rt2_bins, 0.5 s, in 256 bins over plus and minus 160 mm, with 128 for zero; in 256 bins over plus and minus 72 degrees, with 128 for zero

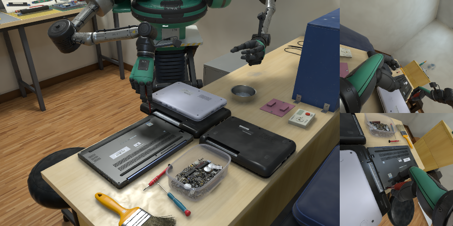R 435 -122 90, -13 1 -99, 95 -27 -13, 9, tips 15 33 124, 24 58 125, 5 56 125, -10 43 56, -22 42 51. L 363 211 207, 37 -93 -2, -93 -36 -3, 42, tips 15 -18 124, 23 -75 126, 6 -75 125, -10 -40 66, -21 -39 60. Base. Camera 1373 -137 584, -85 8 -51, 11 99 -2

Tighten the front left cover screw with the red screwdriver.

0 128 129 132 128 129 196 253 128 128 128 128 128 128 128 128 128 128 128 128 128 128 128 128 128 128 128 128 128 143 128 128 128 128 128 128 128 128 128 128 128 128 128 128 128 128 128 128
